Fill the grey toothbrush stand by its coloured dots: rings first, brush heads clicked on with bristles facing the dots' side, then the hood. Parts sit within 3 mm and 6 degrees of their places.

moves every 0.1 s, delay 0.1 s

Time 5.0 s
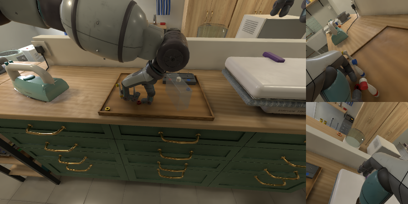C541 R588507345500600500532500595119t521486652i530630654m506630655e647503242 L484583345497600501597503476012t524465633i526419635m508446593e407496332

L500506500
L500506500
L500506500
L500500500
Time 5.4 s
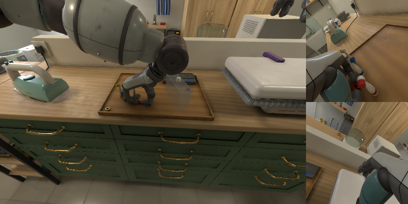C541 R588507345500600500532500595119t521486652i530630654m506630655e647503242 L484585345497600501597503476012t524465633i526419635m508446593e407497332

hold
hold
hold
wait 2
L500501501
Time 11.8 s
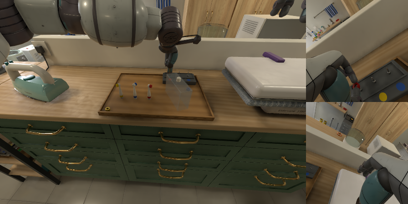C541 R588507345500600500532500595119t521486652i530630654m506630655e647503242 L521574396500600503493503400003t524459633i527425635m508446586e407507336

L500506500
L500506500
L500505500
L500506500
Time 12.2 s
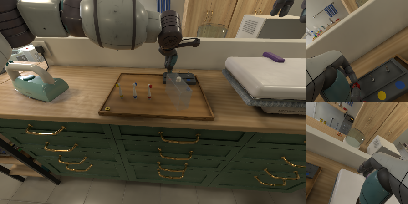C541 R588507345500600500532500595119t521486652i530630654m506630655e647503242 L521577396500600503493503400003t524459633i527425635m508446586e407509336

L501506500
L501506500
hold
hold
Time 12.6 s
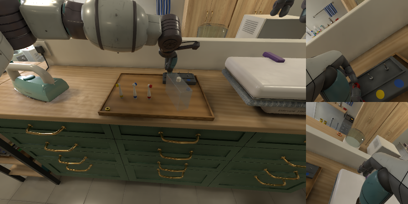C541 R588507345500600500532500595119t521486652i530630654m506630655e647503242 L521579396500600503493503400003t524459633i527425635m508446586e408510337

hold
hold
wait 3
L500500500
hold
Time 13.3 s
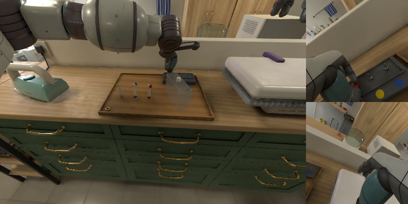C541 R588507345500600500532500595119t521486652i530630654m506630655e647503242 L521579396500600503493503400003t524459633i527425635m508446586e408510337

Lt500499500i500501500
Lt500501500i500499500
hold
Lt500502500i500499500
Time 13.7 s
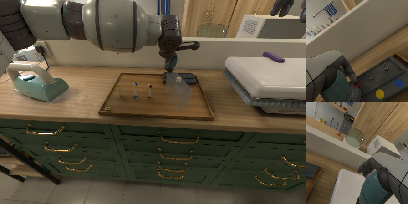C541 R588507345500600500532500595119t521486652i530630654m506630655e647503242 L521579396500600503493503400003t524459633i527425635m508446586e408510337

Lt500502500i500498500
Lt500503500
Lt500503500
Lt500503500i499498500
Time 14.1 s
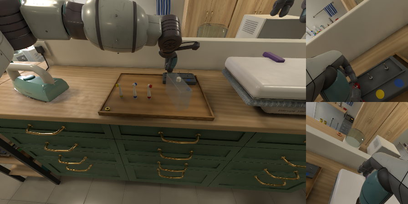C541 R588507345500600500532500595119t521486652i530630654m506630655e647503242 L521579396500600503493503400006t524461633i527423635m508446586e408510337

hold
L499498500t500502501
L499489500
L500479500i500499500m500500501
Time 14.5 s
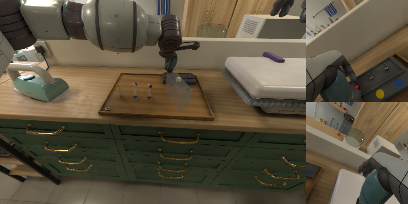C541 R588507345500600500532500595119t521486652i530630654m506630655e647503242 L521579396500600503493503400009t524463632i526422635m508446586e408510337

L501471500t500499500m500500504
L500469500m500500505e501485496
L500468500m500500505e501483495
L500468500500501500500t500502500i499497500
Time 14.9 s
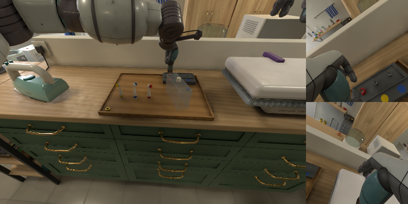C541 R588507345500600500532500595119t521486652i530630654m506630655e647503242 L521569396500600503493503400010t524463633i526421635m508446589e407506336

L500467500500505500500t500504500i499495500
L500463500500512500500
L501455498500523500500e484491491
L504449494500533500500e483492491
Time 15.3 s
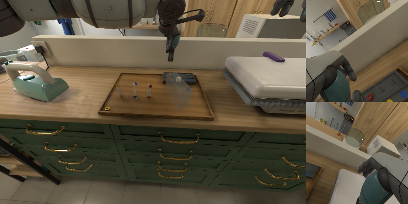C541 R588507345500600500532500595119t521486652i530630654m506630655e647503242 L521555395500600503485503401015t524466633i526417635m508446592e405501333

L511448486500540500500e486496493
L518455478500544500500e494501498
L528471469500544500500e503508504
L534489463500543499500e510514509
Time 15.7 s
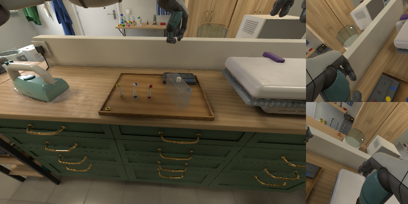C541 R588507345500600500532500595119t521486652i530630654m506630655e648503242 L525536390501600503438502421016t524467633i525416635m508446592e401499331

L534514462499543499500e514526514
L529532468499544500500e515535516
L519548479499544500500e517545518
L512555488498543500500e519549517
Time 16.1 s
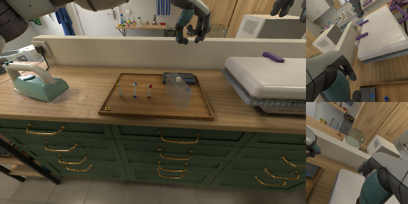C541 R588507345500600500532500595119t521486652i530630654m506630655e647503242 L537538376502600502405502470016t524467633i525416635m508446592e406508336

L505560495498540500500e520549515
L503561499499535500500e520545512
L501558500499526500500e515538508
L501553500499518500500e513532506
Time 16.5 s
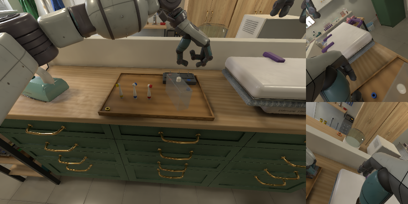C541 R588507345500600500532500595119t521486652i530630654m506630655e647503242 L540560373503600501403502525016t524467633i525416635m508446592e413526341

L500543500e506523503
L500531500
L500516499
hold
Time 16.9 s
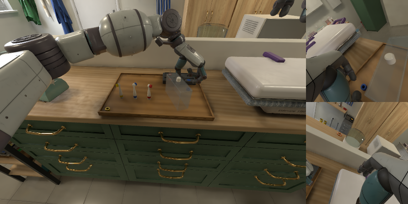C541 R588507345500600500532500595119t521486652i530630654m506630655e647503242 L541578373503600499408503540016t524467633i525416635m508446592e416536342

hold
L500500500
hold
L500502499t500497500i500503500
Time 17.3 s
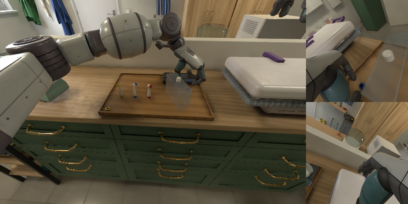C541 R588507345500600500532500595119t521486652i530630654m506630655e647503242 L541579373503600499408503539016t524467633i525416635m508446592e415537343

L501503498t500498500i500502500m500500499
L502504497500501500500i500501500m500500501
L502504497t500501500
L502504497t501500500i500502500m500500498
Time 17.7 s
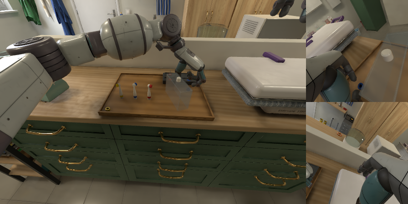C541 R588507345500600500532500595119t521486652i530630654m506630655e648503242 L541580372503600499408503540013t524465633i526418635m508446592e416537343

L502504497i500501500m500499500
L502504497
L502504497t500498500i500502500m500500499
L501505498t499500500i500501500m500500501
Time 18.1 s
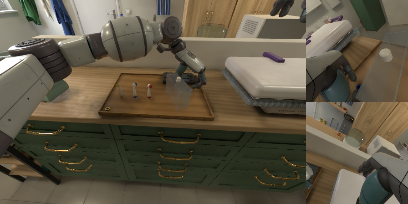C541 R588507345500600500532500595119t521486652i530630654m506630655e647503242 L542582371503600499408503540013t525465633i526419635m508445592e416538343

L501505499t500499500i500502500m500500498
L500506500i500499500m500500502
L500506500m500500501
L500506500i500499500
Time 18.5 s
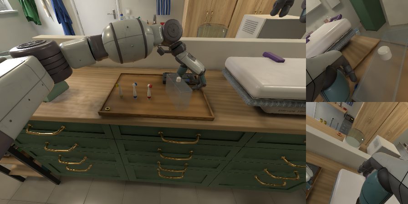C541 R588507345500600500532500595119t521486652i530630654m506630655e647503242 L542584370503600499408503540011t524464633i526420635m508446592e416539343

L500505500
L500505500
L500506500t500501500
L500500500
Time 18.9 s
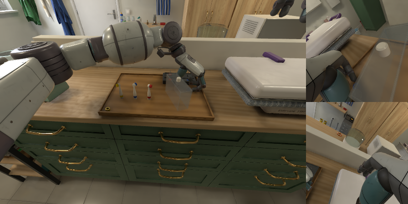C541 R588507345500600500532500595119t521486652i530630654m506630655e647503242 L542585370503600499408503540011t524464633i526419635m508446593e416541343

hold
Li500500501
hold
hold
hold
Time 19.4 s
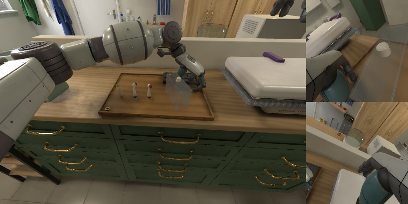C541 R588507345500600500532500595119t521486652i530630654m506630655e647503242 L542585370503600499408503540012t524465633i526419635m508446593e416541343

L500502500
Lt500499500i500502500
Lt500495500i501505500
hold
Li501505500
L499502500i500505500
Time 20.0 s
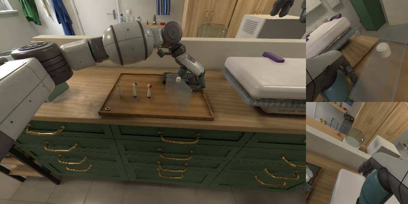C541 R588507345500600500532500595119t521486652i530630654m506630655e647503242 L542585370503600499408503540006t524460633i527423635m508446593e416541343

Lt500499500i500505500
Lt500498500i500505500
Lt500501500i500501500
Lt500500499i500501499m500500497
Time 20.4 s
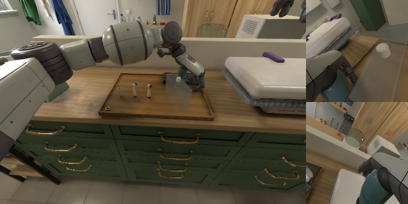C541 R588507345500600500532500595119t521486652i530630654m506630655e647503242 L542585370503600499408503540004t524460633i527426635m508446593e416541343

Lt500498499i500502499m500501496
hold
Lm500500496
hold
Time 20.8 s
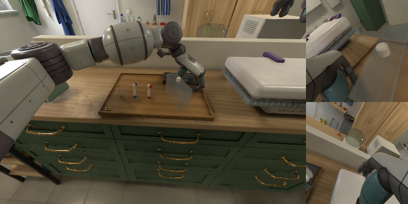C541 R588507345500600500532500595119t521486652i530630654m506630655e647503242 L542585370503600499408503540003t524459633i527426635m508447589e416541343

hold
L500495501m500500499
L500489501
L500483500
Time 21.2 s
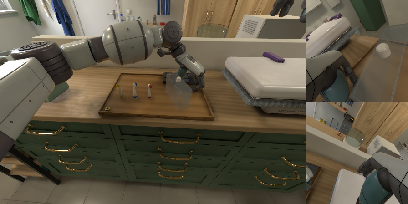C541 R588507345500600500532500595119t521486652i530630654m506630655e647503242 L542584370503600499408503540003t524459633i527426635m508446586e416541343

L500483499
L500483500500498501500
L500483502500495501500e497487499
L501480509500486500500e493482498
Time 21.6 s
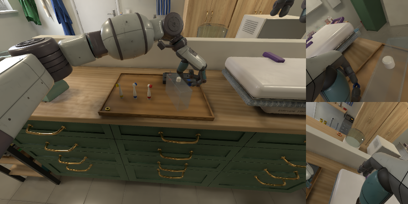C541 R588507345500600500532500595119t521486652i530630654m506630655e647503242 L542579370502600499408502539003t524459633i527426635m508446586e416538343

L501478516500475500500e488479496
L501481518500465500500e484475494
L501487517500459500500e481472492
L501491519500457499500e487470493
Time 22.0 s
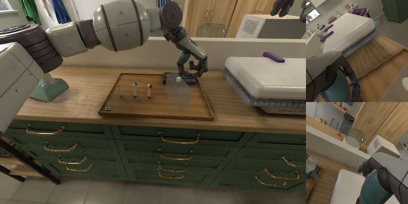C541 R588507345500600500532500595119t521486652i530630654m506630655e647503242 L543570376501600500400501502003t524459633i527426635m508446586e413530341

L503490523501456499500
L503490525501456500500
Re500500500 L503492523501456500500e511484500
L502495522501456500500e517491503
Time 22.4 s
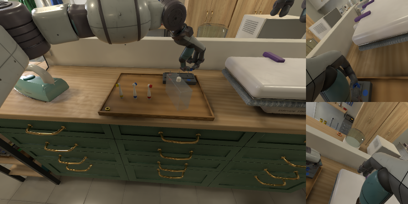C541 R588507345500600500532500595119t521486652i530630654m506630655e647503242 L543566385501600500416501445003t524459633i527426635m508446586e410518339

L503499525501456500500
L502504523502464500500
L502516513502479501500
L500520504501492501500
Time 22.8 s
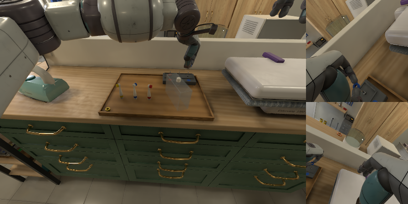C541 R588507345500600500532500595119t521486652i530630654m506630655e647503242 L544567394501600501456502410003t524459633i527426635m508446586e419515341

L499514501
hold
L500499500501500500500
hold
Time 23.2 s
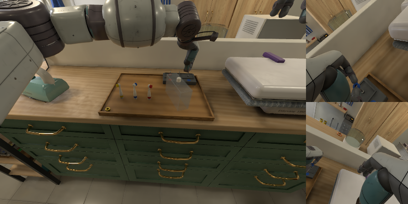C541 R588507345500600500532500595119t521486652i530630654m506630655e648504242 L544571395501600502459502409003t524459633i527426635m508446586e420517342

hold
L500501500
L500503499
L500504499e500500500
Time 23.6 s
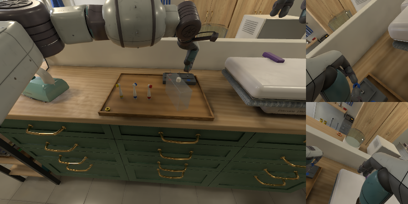C541 R588507345500600500532500595119t521486652i530630654m506630655e648504242 L544571395500600502459502409003t524459633i527426635m508446586e420517342

L500506499500499500500e500500500
L500506499e500500500
L500507499e499502500
L500506500
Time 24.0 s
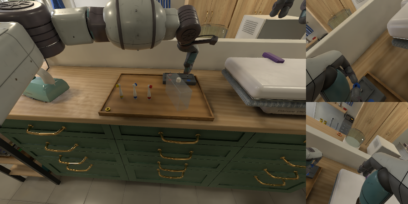C541 R588508345500600500532500595119t521486652i530630654m506630655e648504242 L544574394501600502460502408003t524459633i527426635m508446586e420517342

L499506501
L500505501
L500506500
L500506500
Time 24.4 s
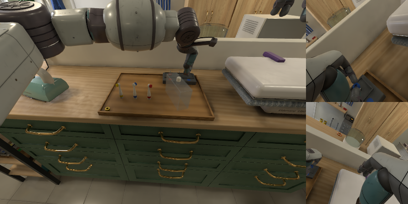C541 R588507345500600500532500595119t521486652i530630654m506630655e647503242 L544575394500600502460502408003t524459633i527426635m508446586e420518342

L500506500
L500506500
L500506500
L500506500
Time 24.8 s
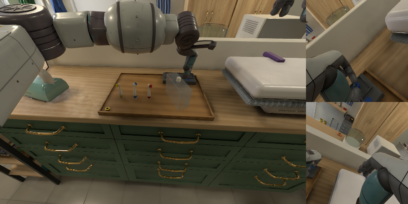C541 R588507345500600500532500595119t521486652i530630654m506630655e647503242 L544578394500600502460502408003t524459633i527426635m508446586e420519342

L500504500
hold
hold
hold
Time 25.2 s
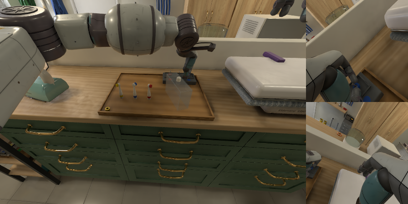C541 R588507345500600500532500595119t521486652i530630654m506630655e647503242 L544579394500600502460502408003t524459633i527426635m508446586e420520342

Lt500499500i500501500
Lt500501500i500499500
hold
Lt500501500i500499500
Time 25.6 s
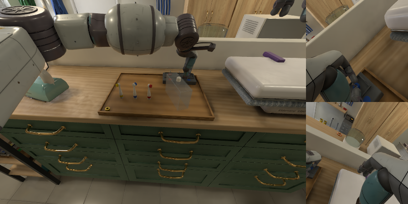C541 R588507345500600500532500595119t521486652i530630654m506630655e647503242 L544579394500600502460502408004t524460633i527425635m508446586e420520342

Lt500501500i500499500
Lt500503500i499497500
hold
Lt500502500i500497500m500500503
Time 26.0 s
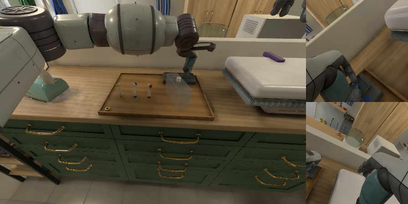C541 R588507345500600500532500595119t521486652i530630654m506630655e647503242 L544579394500600502460502408006t524461633i526424635m508446586e420520342

Li500498500m500500504
L500499500
L500491500
L499480500i500499500m500500501e497489497
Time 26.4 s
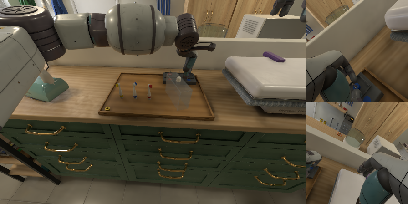C541 R588507345500600500532500595119t521486652i530630654m506630655e647503242 L544579394500600502460502408009t524463633i526421635m508446589e420520342

L496469497500502500500t500504500i499496500m500500502e495484496
L490464493499505500500i499496500m500500502e488483494
L476467485499509500500m500500502e470488490
L462475477499511501500e456492486
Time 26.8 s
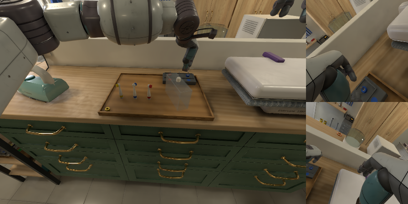C541 R588507345500600500532500595119t521486652i530630654m506630655e647503242 L541567393501600502456502410014t524466633i526417635m508446592e418515341

L451484471498513501500
L449492468497515501500
L448498468497514501500
L449501468498513501500e445508474
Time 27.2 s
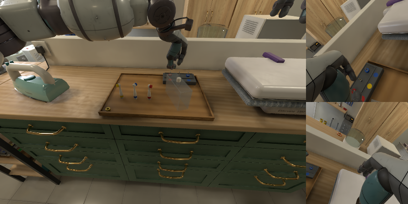C541 R588507345500600500532500595119t521486652i530630654m506630655e648504242 L523561381500600500440500420015t524467633i525417635m508446592e398515334

L448501468498512502500e447506471
L448500467498512502500
L448500467497511502500
L448501467497511501500
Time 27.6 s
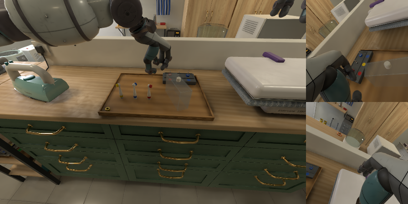C541 R588507345500600500532500595119t521486652i530630654m506630655e647504242 L505561370498600499429498429015t524467633i525417635m508446592e376518323

L448502468498511501500e454511461
L449502468498512502500
L449501467498512502500
L449501467498512502500
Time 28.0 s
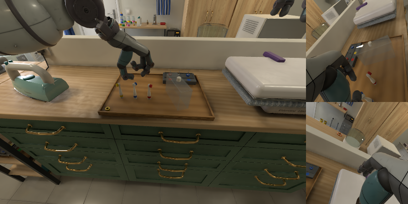C541 R588507345500600500532500595119t521486652i530630654m506630655e647503242 L482561355496600498418496443015t524467633i525417635m508446592e357523308

L449506468498514503500
L450513469497516503500
L458526474497515503500
L467537479498512502500
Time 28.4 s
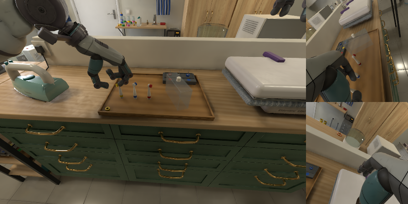C541 R588507345500600500532500595119t521486652i530630654m506630655e647503242 L462564342493600498409493460015t524467633i525417635m508446592e342530290

L480540487498509502500
L491534494499507502500
L498520499
hold
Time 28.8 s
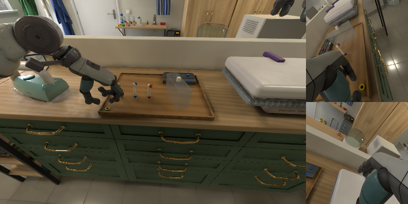C541 R588507345500600500532500595119t521486652i530630654m506630655e648503242 L454578337490599497405490472015t524467633i525417635m508446592e337535280

hold
L500500500
hold
L501501500t500497500i500503500
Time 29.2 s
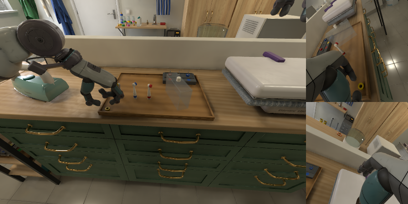C541 R588507345500600500532500595119t521486652i530630654m506630655e647503242 L454579337490599497405490472015t524467633i525417635m508446592e336536280

L502502500t500498500i500502499m500500499
L503504499t500499500i500501500m500500501
L503505499t500501500i500501500
L503505499t500499500i500502500m500500498
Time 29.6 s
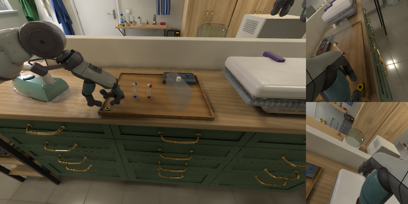C541 R588507345500600500532500595119t521486652i530630654m506630655e647503242 L455580337490599497405490472013t524465633i526419635m508446592e337536280

L503505499i500501500m500499500
L502505499i500502499m500500499
L501505499i500499500m500500502
L501505499m500500501
